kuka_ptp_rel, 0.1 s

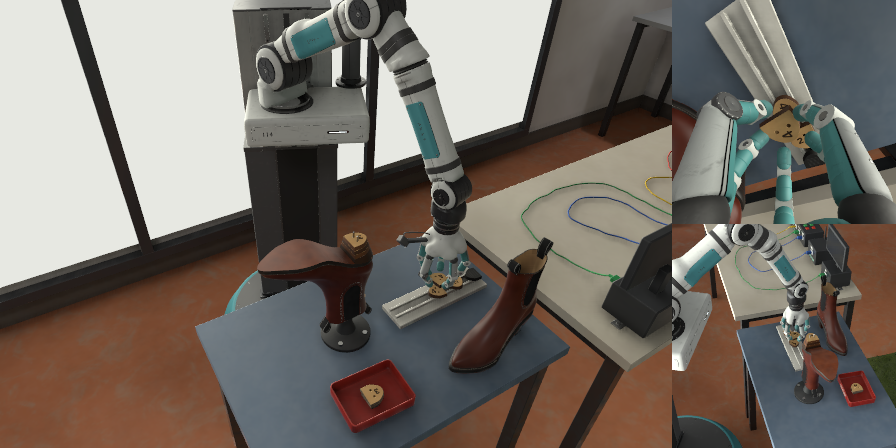R joints -42 51 99 0 29 -84, 466 363 82, 2 1 -100, -59 81 0, 51, tips 0 -34 147, 26 -6 151, 20 27 147, -20 27 146, -26 -7 151. Torso joints 748. Base. Camera 1348 49 951, -79 5 -62, 7 100 0

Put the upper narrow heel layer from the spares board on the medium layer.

PTP_REL {A1 0.91, A2 -3.89, A3 3.80, A4 -0.56, A5 -2.48, A6 0.08}
GRIP(51.8)
